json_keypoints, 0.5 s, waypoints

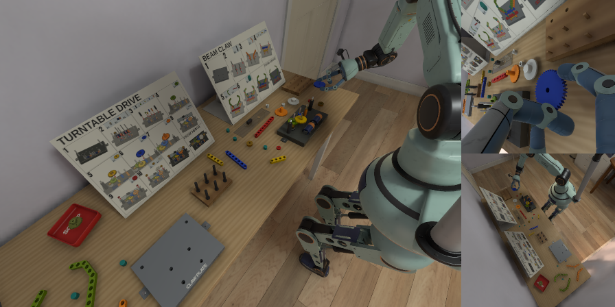R 360 -352 798, 71 54 -45, -36 -28 -89, 50, tips 0 29 103, 30 16 147, -32 17 147. Base. Camera 108 572 1355, 44 -48 -76, -79 -62 -6
{"arm": {"points": [275.1, -417.3, 852.2, 372.7, -342.6, 829.3, 347.6, -361.9, 766.8], "thumb": [0.0, 28.5, 102.7], "index": [30.5, 16.3, 147.5], "middle": [-31.6, 17.1, 147.4]}, "base": [0.0, 0.0, 0.000]}

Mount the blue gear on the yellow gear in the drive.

{"arm": {"points": [273.8, -419.0, 873.9, 364.9, -341.8, 843.9, 352.3, -365.3, 795.8], "thumb": [0.0, 28.4, 102.7], "index": [27.4, 15.3, 147.1], "middle": [-28.1, 16.4, 146.9]}, "base": [0.0, 0.1, 0.000]}
